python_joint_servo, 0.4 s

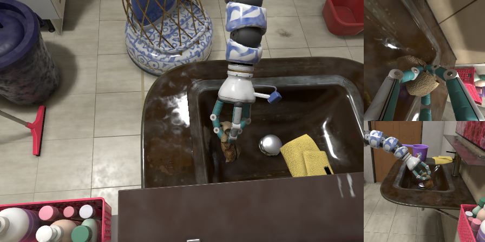R joints 46 7 -15 18 -47 -16 84, 757 -645 863, 45 -64 -62, -54 -75 38, 10, tips 0 -10 145, 11 4 146, -13 11 145. Torso joints 719. Camera 785 -921 1489, -21 33 -92, 76 65 6
arm.servo_j([0.803, 0.118, -0.268, 0.321, -0.822, -0.273, 1.469])
arm.gripper.move(0.010)
arm.move_thumb(0.000, -0.010, 0.145)
arm.move_index(0.011, 0.004, 0.146)
arm.move_middle(-0.013, 0.011, 0.145)
torso.move(0.719)

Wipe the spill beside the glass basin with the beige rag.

arm.servo_j([0.881, 0.078, -0.253, 0.405, -0.567, -0.309, 1.113])
arm.gripper.move(0.021)
arm.move_thumb(0.000, 0.014, 0.129)
arm.move_index(-0.021, -0.013, 0.118)
arm.move_middle(0.016, -0.009, 0.121)
